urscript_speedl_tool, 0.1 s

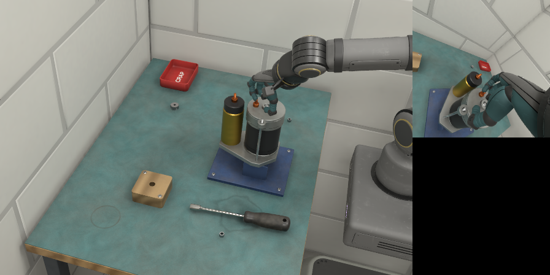R 149 686 894, -2 100 0, -46 0 89, 21, tips 13 16 90, 14 63 91, 5 36 62. Base. Camera 901, 3 66 75, 100 -4 0

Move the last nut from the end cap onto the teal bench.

speedl(in_tool([-0.144, 0.151, 0.013, 0.03, 0.00, 0.55]), a=5)
rq_move(188)
set_thumb([0.000, 0.000, 0.000])
set_index([0.000, 0.000, 0.000])
set_middle([0.000, 0.000, 0.000])
set_base([0.000, 0.000, 0.00])
